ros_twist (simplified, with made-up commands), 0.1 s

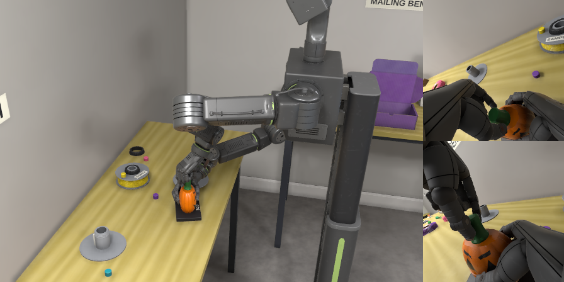R 430 92 55, -28 84 -47, 95 31 0, 52, tips 13 6 104, 18 71 105, 4 71 105, -11 69 102, -23 66 92. L 429 92 122, -7 -6 -100, -79 -61 9, 16, tips 13 -19 105, 13 -60 106, 5 -36 62, -9 -33 55, -18 -33 50. Base. Camera 84 1429 1000, 17 -87 -46, -98 -20 2

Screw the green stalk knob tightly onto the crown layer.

right_twist: {linear: {x: 0.000, y: 0.000, z: 0.000}, angular: {x: 0.00, y: 0.00, z: 0.00}}
right_gripper: {position: 0.037}
right_thumb: {thumb_x: 0.000, thumb_y: 0.000, thumb_z: 0.000}
right_index: {index_x: 0.000, index_y: 0.000, index_z: 0.000}
right_middle: {middle_x: 0.000, middle_y: 0.000, middle_z: 0.000}
right_ring: {ring_x: 0.000, ring_y: 0.000, ring_z: 0.000}
right_little: {little_x: 0.000, little_y: 0.000, little_z: 0.000}
left_twist: {linear: {x: 0.000, y: 0.000, z: 0.000}, angular: {x: 0.00, y: 0.00, z: 0.00}}
left_gripper: {position: 0.010}
left_thumb: {thumb_x: 0.000, thumb_y: -0.040, thumb_z: 0.000}
left_index: {index_x: 0.000, index_y: 0.050, index_z: 0.000}
left_middle: {middle_x: 0.000, middle_y: 0.000, middle_z: 0.000}
left_ring: {ring_x: 0.000, ring_y: 0.000, ring_z: 0.000}
left_little: {little_x: 0.000, little_y: 0.000, little_z: 0.000}
cmd_vel: {linear: {x: 0.000, y: 0.000}, angular: {z: 0.00}}
